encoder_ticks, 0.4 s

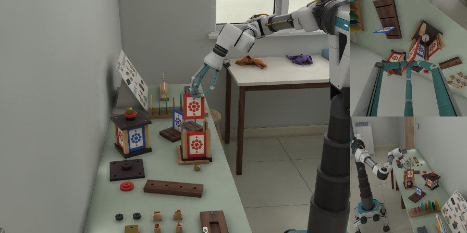R joints 61 59 -76 133 43 -84 -17, 561 -212 267, 49 -1 -87, 1 100 -1, 0, tips 0 -8 199, 5 3 199, -4 4 199. Torso joints 500. Base. Camera 708 1389 872, -4 -92 -40, -100 5 -3
2744,2716,1186,3563,2540,1094,1860,0,0,-8,199,5,3,199,-4,4,199,500,0,0,2048

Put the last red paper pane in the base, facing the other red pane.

2734,2713,1178,3558,2525,1099,1862,0,0,-1,197,-5,-3,195,5,-3,195,500,0,0,2048
